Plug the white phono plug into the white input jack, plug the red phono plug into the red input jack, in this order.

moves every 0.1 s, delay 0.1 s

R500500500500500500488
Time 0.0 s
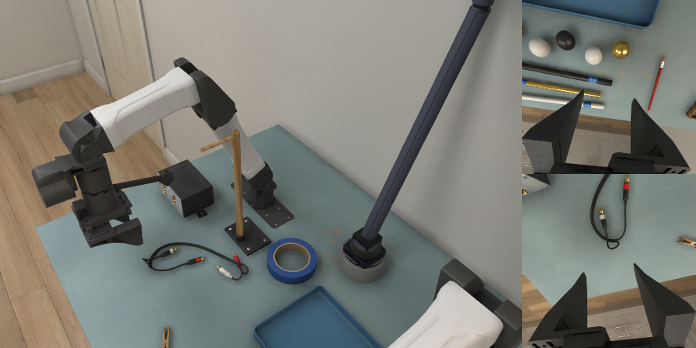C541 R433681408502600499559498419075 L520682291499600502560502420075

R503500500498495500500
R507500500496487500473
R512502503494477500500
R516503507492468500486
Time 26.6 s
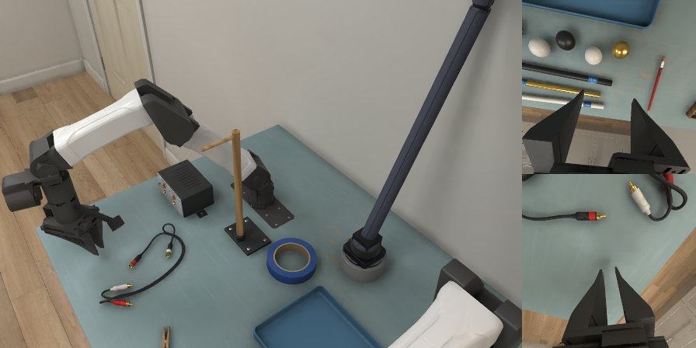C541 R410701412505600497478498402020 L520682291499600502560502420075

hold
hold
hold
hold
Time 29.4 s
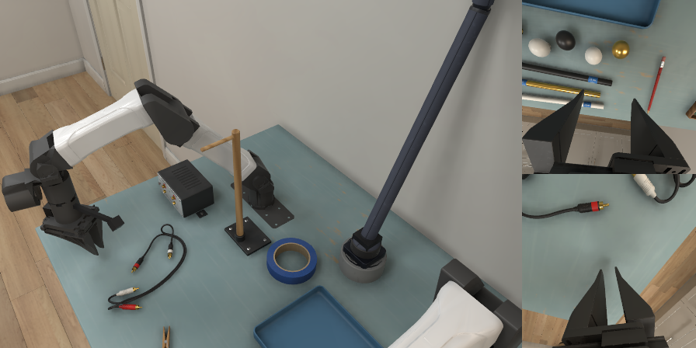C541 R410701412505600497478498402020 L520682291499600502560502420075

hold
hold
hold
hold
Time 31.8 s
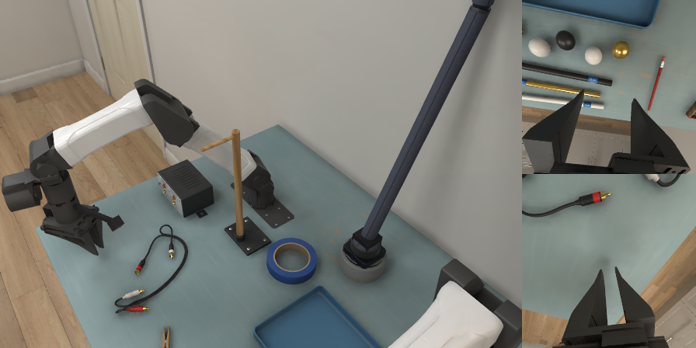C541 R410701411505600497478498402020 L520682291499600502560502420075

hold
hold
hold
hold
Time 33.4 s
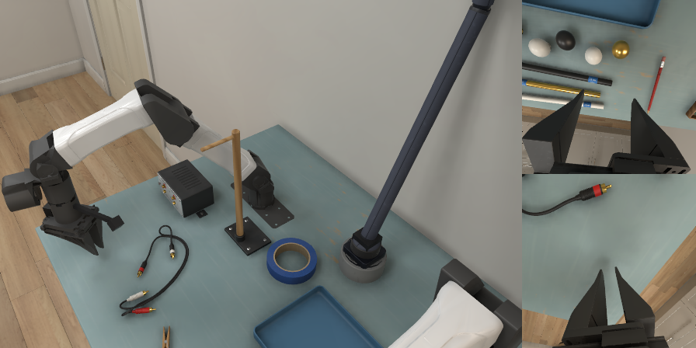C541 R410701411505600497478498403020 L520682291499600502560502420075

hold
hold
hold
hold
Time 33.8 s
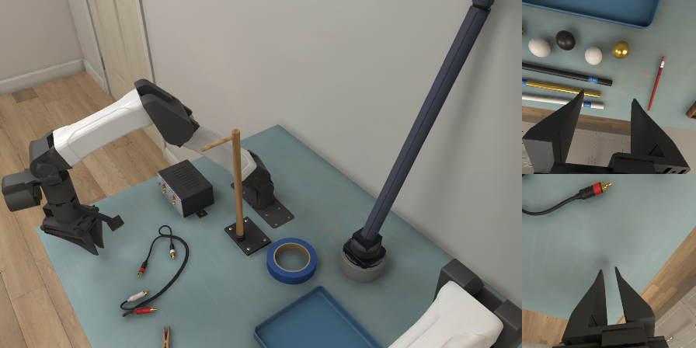C541 R410701411505600497478498403020 L520682291499600502560502420075

hold
hold
R508500499498492499500
R514498499496483500500
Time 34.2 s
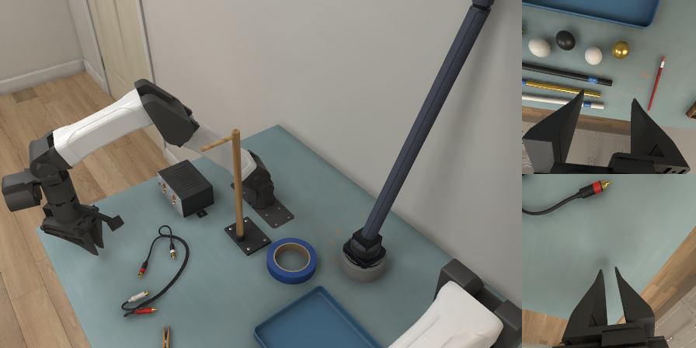C541 R410701411505600497478498403020 L520682291499600502560502420075

R522497501495473501500
R528495502494465501500
R528487500491458504500
R525483498489454506503
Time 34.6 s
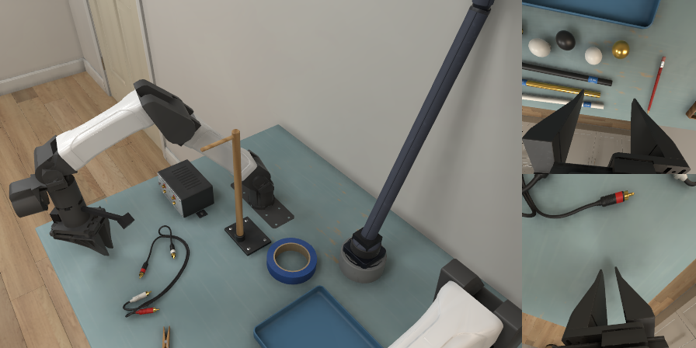C541 R417704414511599498497499400020 L520682291499600502560502420075

R524483499488452507500
R523486500488452506500
R522489502489451506500
R521490503489451505500
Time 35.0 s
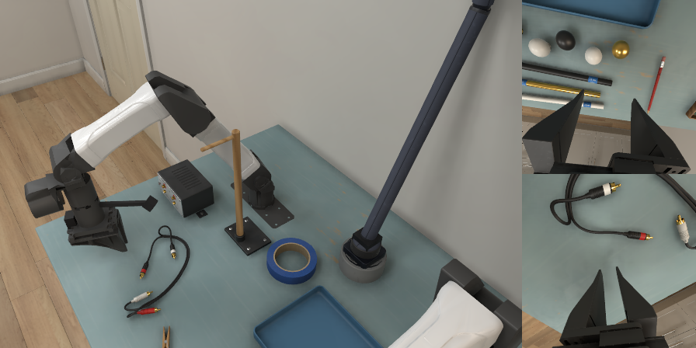C541 R424701415510599495532492405023 L520682291499600502560502420075

R521491503488451506500
R520491503488451506500
R520492503488451506500
R520493502488450506500
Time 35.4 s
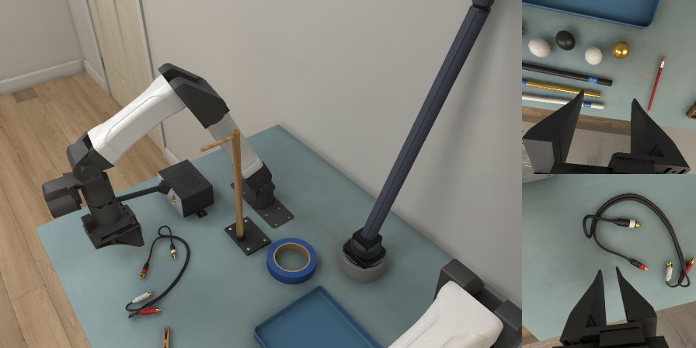C541 R433699417512599493571486431023 L520682291499600502560502420075

R519494501488450506500
R518495501487450506500
R517494500487450506500
R517494499487451506500
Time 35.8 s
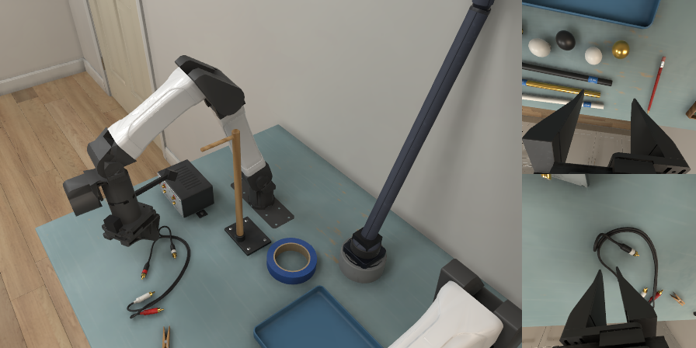C541 R439698419513599491591484463023 L520682291499600502560502420075

R518494498487451506500
R519494497487451506500
R523494499488451504500
R527493501489451502500
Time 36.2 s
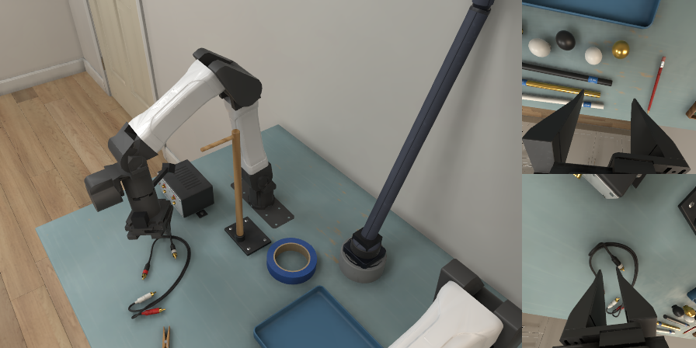C541 R446697421515598488599486510023 L520682291499600502560502420075

R528495501489452501500
R528497500489454501500
R523502497489458503500
R516507494489464504500
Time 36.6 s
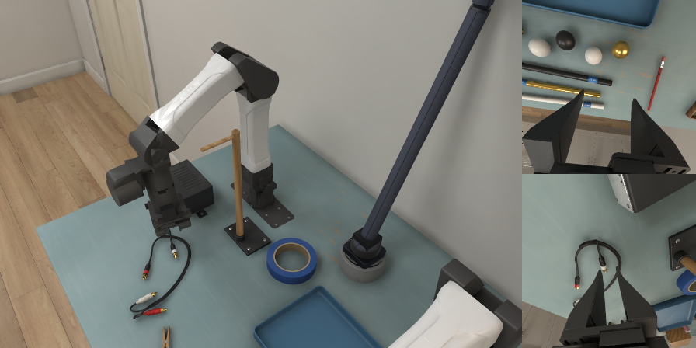C541 R452696422518597486586492550023 L520682291499600502560502420075

R510511492491472504500
R505513492492480504500
R500510491
R499506491494491503500
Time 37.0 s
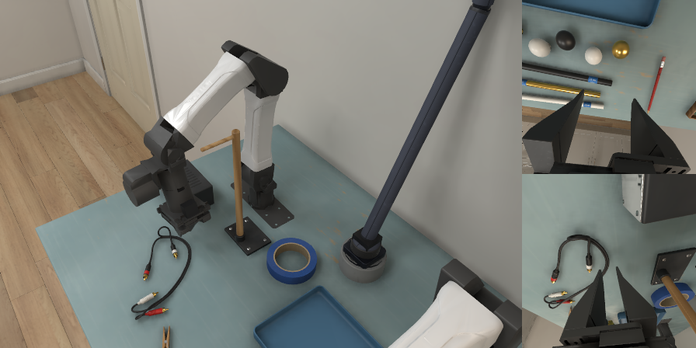C541 R456699422520597486573495568023 L520682291499600502560502420075

hold
hold
hold
hold
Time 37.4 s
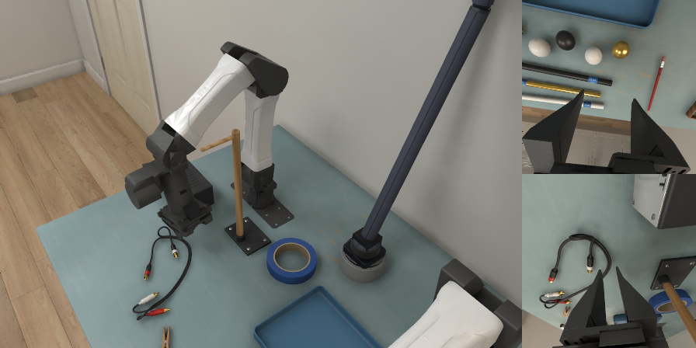C541 R456700421519597485569497572023 L520682291499600502560502420075

hold
R501500495497498501500
R500504498499499502500
R500510502501501502500
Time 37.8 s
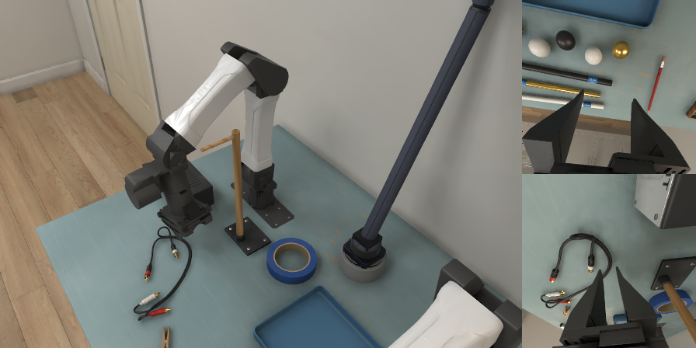C541 R456700421519597485569498572023 L520682291499600502560502420075

R501519503502501501500
R502526505503501500500
R501527504
R500525503
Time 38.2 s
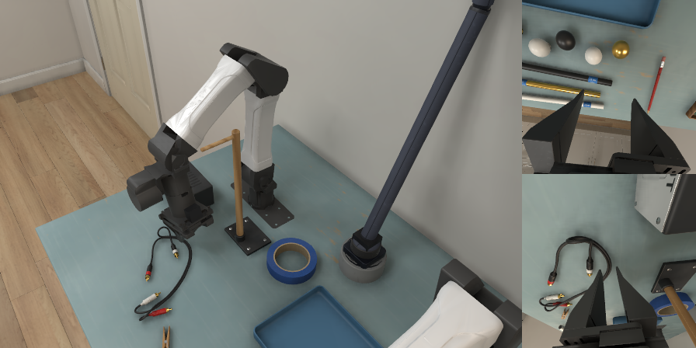C541 R456704422519597485569497572023 L520682291499600502560502420075

R498518502502501501500
hold
R497509501501501502477
hold
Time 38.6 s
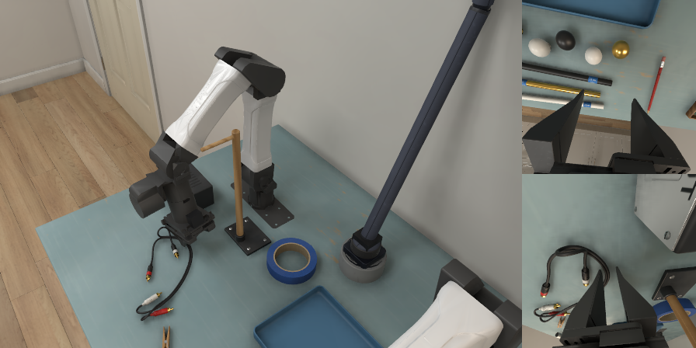C541 R457707422520597486569496572018 L520682291499600502560502420075

hold
hold
hold
hold
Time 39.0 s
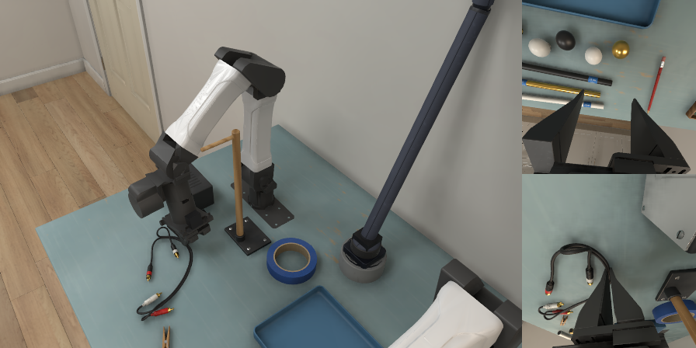C541 R456707421519597485569498572004 L520682291499600502560502420075

hold
hold
hold
hold
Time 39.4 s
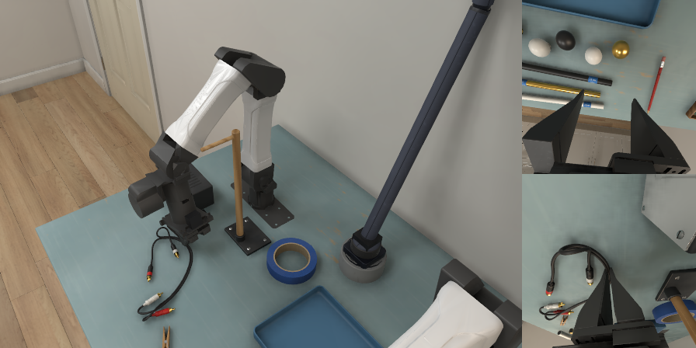C541 R456707421519597485569498572005 L520682291499600502560502420075

hold
hold
hold
hold
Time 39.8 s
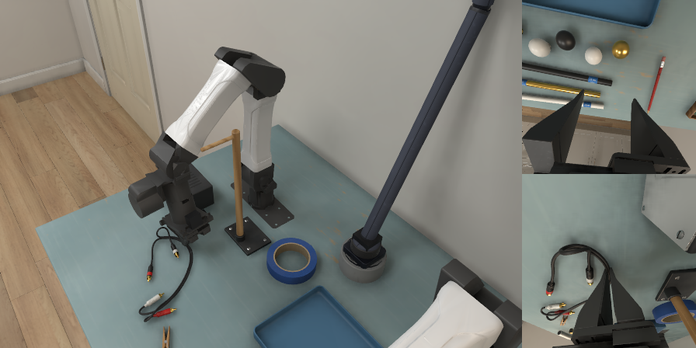C541 R456707421519597485569498572005 L520682291499600502560502420075

hold
hold
hold
hold
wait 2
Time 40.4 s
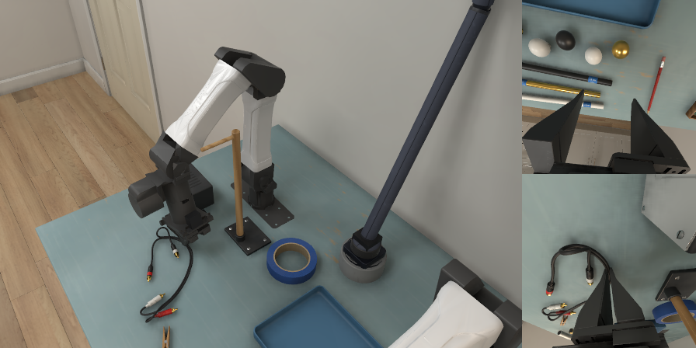C541 R456707421519597485569498572005 L520682291499600502560502420075

hold
hold
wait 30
R500502501500507500500
R498495498498513500500
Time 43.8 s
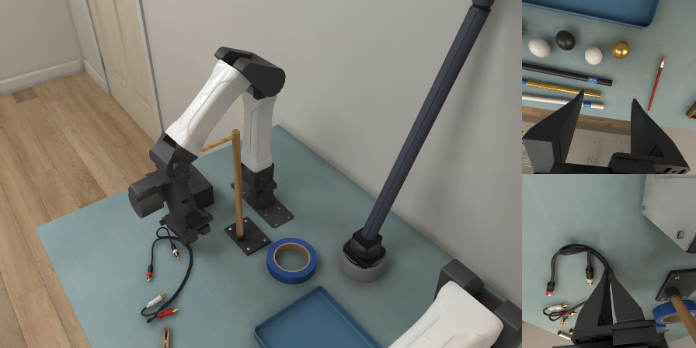C541 R456707421518597485570498572005 L520682291499600502560502420075

R491488493496523502500
R484484488494531504500
R479487489496539505500
R475491490498545506500
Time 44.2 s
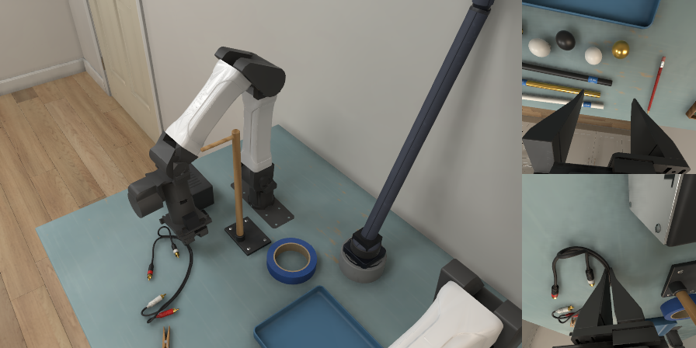C541 R455707421516597482582497557005 L520682291499600502560502420075

R473494490499549507500
R475496490499551506500
R477498491499552505500
R478499490499553504500
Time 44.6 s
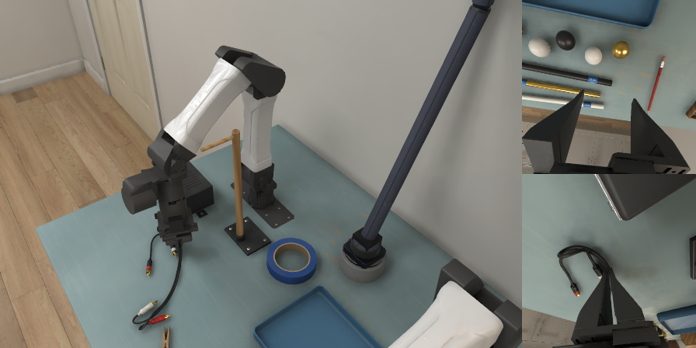C541 R452706419505597477598500521005 L520682291499600502560502420075

R478499490499554504500
R479498490499554505500
R481498489499554505500
R484497489499553505500
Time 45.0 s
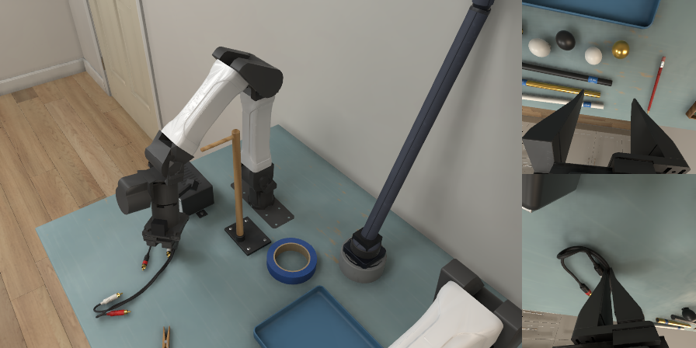C541 R449706418494597478597501477005 L520682291499600502560502420075

R486498489499553504500
R487498489499553504500
R487498489499552504500
R489498490499550504500
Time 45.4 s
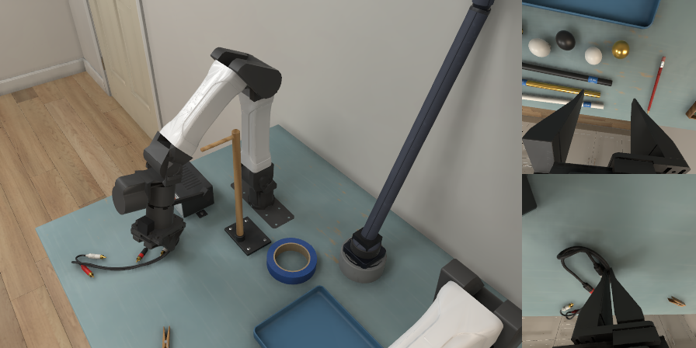C541 R448706416485597482582502443005 L520682291499600502560502420075

R493498494501546503500
R498498498502540502500
R499499500503530501500
hold
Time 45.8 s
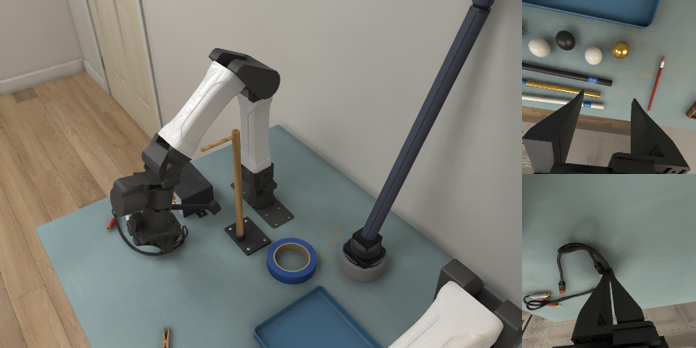C541 R447705415478597489555503416005 L520682291499600502560502420075

hold
hold
hold
hold
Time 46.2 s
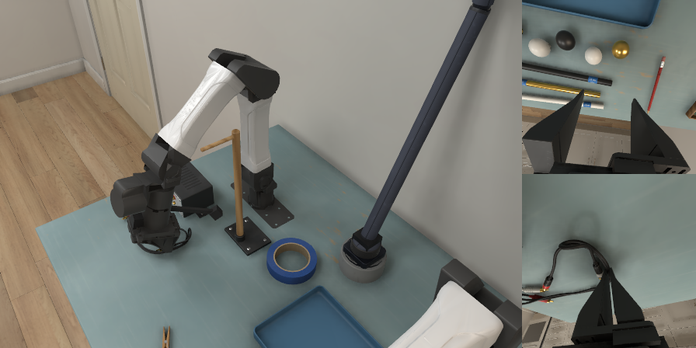C541 R447705415476597492545504411005 L520682291499600502560502420075

R500499500502503499500
hold
hold
hold
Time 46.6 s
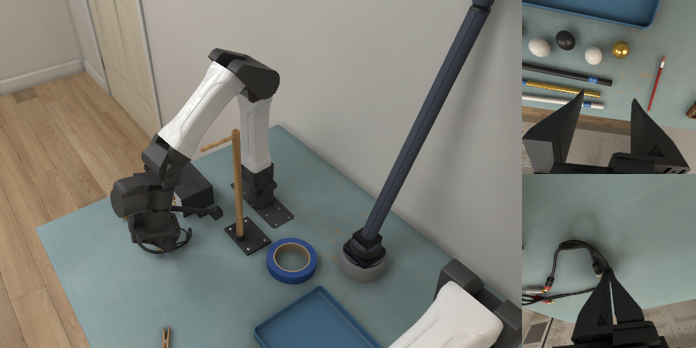C541 R447705416476597493544504410005 L520682291499600502560502420075

R499499499
hold
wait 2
R499499499502502499515
hold
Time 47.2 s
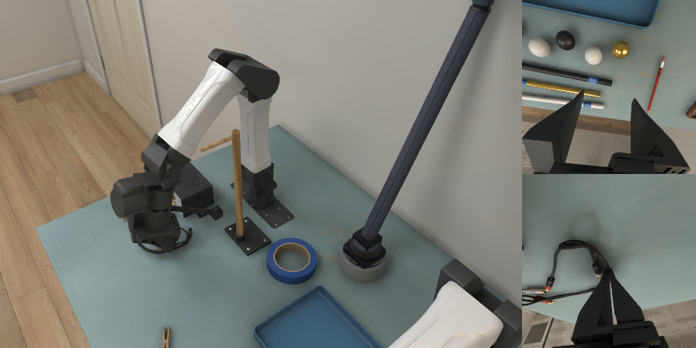C541 R447705416477597493544504410006 L520682291499600502560502420075

hold
hold
R499495499500501500500
R498485498498501500500
